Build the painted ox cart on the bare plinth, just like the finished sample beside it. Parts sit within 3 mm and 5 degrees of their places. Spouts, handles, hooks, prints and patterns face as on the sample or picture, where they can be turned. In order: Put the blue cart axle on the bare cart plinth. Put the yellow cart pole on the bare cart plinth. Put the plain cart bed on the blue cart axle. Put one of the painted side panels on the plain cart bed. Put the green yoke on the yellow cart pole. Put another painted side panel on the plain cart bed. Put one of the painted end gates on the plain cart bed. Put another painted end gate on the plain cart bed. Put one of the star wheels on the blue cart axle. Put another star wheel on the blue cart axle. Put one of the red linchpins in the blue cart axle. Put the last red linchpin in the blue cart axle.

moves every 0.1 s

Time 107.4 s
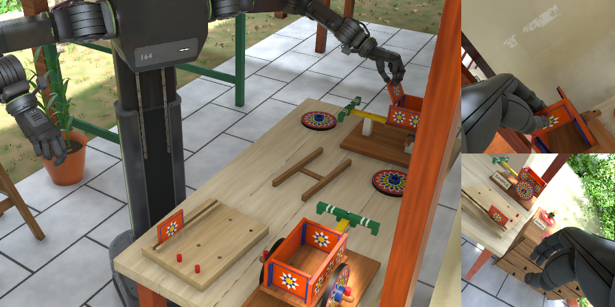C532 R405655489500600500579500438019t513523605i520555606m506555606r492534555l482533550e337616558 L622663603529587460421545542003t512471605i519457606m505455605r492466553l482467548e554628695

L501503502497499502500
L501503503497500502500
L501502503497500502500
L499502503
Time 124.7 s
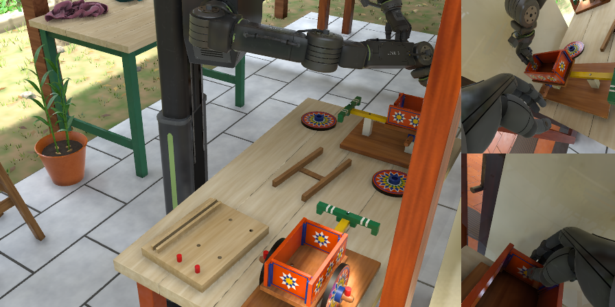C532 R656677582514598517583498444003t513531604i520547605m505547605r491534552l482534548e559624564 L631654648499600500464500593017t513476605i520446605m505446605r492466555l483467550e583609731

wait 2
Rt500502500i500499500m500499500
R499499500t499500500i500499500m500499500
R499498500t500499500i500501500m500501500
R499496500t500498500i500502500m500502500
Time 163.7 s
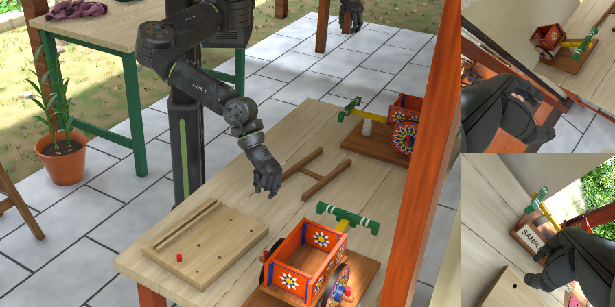C532 R519688501484597484577502436012t513522605i513557606m505537562r492534555l482533550e453619566 L605654696500600500440500580042t513488604i520434605m505434605r491466555l482467550e559579775

R441504462495507503500
R441504462495507503500
R441503462496506503500e496499504
R441503462496506503500
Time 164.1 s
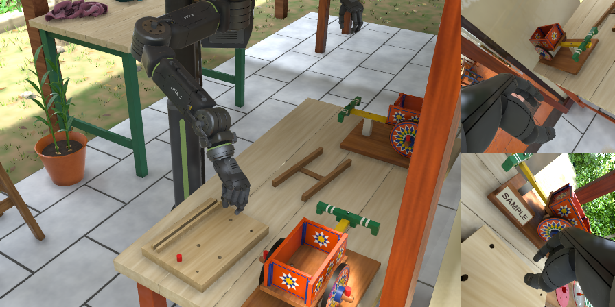C532 R499689488480596480572501431012t513522605i513557606m505537562r492534555l482533550e451618568 L605654696500600500440500580042t513488604i520434605m505434605r491466555l482467550e559579775

R441503462496506504500
R441504462495506504500
R443507463496506503500
R448511466496505503500
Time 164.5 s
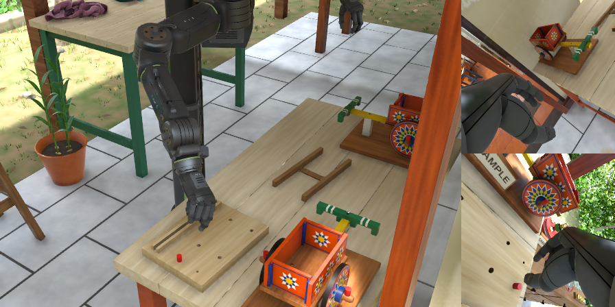C532 R479690475475594478567500426012t513522605i513557606m505537562r492534555l482533550e452621567 L605654696500600500440500580042t513488604i520434605m505434605r491466555l482467550e559579775

R462517476497504502500
R478521486
R491517494
R497510498
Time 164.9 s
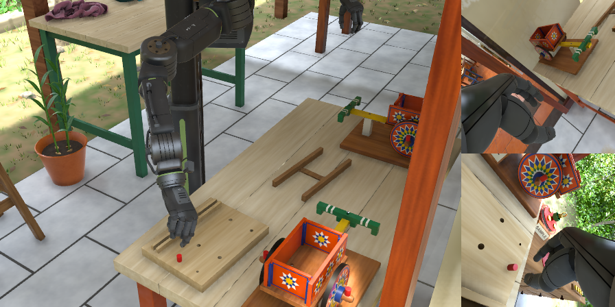C532 R471696470473594477565500424012t513522605i513557606m505537562r492534555l482533550e455629565 L605654696500600500440500580042t513488604i520434605m505434605r491466555l482467550e559579775

hold
hold
hold
R501509499
R501517498
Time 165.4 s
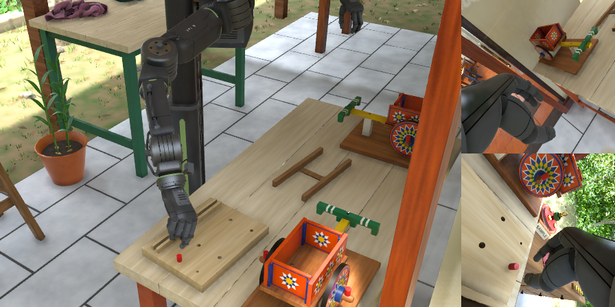C532 R471697470473593477565500424012t513522605i513557606m505537562r492534555l482533550e456631565 L605654696500600500440500580042t513488604i520434605m505434605r491466555l482467550e559579774

R501524498
R500526499500500501500t500504500i500495500
R501524499t500506500i500493500
R500520500i500493500
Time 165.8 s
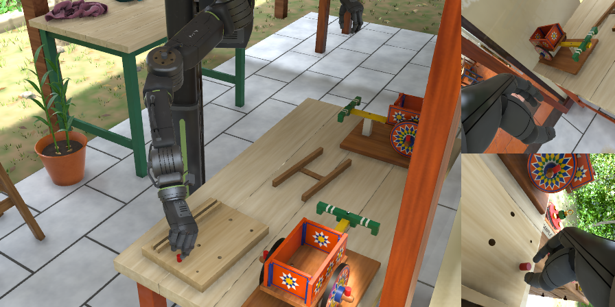C532 R471705469472593477565500424008t513525605i513554606m505537562r492534555l482533550e460637564 L605654696500600500440500580042t513488604i520434605m505434605r491466555l482467550e559579774

R500513500t500506500i501492500
Rt500505500i501493500
Rt500502500i500496499
Rt501506498i501492497
